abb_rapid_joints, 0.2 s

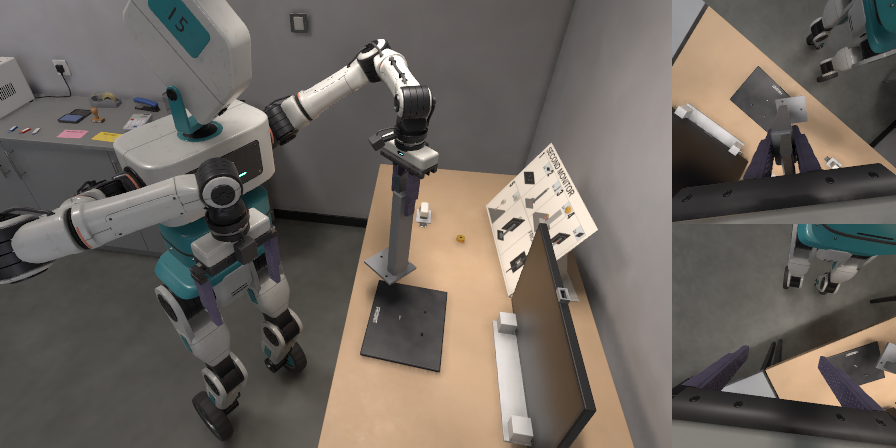R joints 124 39 -99 103 -62 97 -116, 409 -162 338, 0 0 -100, 0 100 0, 128. L joints 134 43 -119 92 121 -93 121, 466 257 337, 0 0 -100, -98 17 0, 30. Torso joints 389. Base. Camera 911 -428 965, -53 55 -65, 73 68 -2
T_ROB_R: MoveAbsJ [123.8,39.1,-98.6,103.1,-61.7,96.8,-116.2], vmax, fine, tool0;
T_ROB_R: g_MoveTo 128.0;
T_ROB_L: MoveAbsJ [133.9,43.1,-119.2,91.6,120.5,-92.7,121.1], vmax, fine, tool0;
T_ROB_L: g_MoveTo 29.8;
Set_torso [389.2];
Set_base [0.0,0.0,0.0];

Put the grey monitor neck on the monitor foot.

T_ROB_L: MoveAbsJ [131.4,39.9,-119.8,86.7,120.5,-91.4,125.9], vmax, fine, tool0;
T_ROB_L: g_MoveTo 0.1;
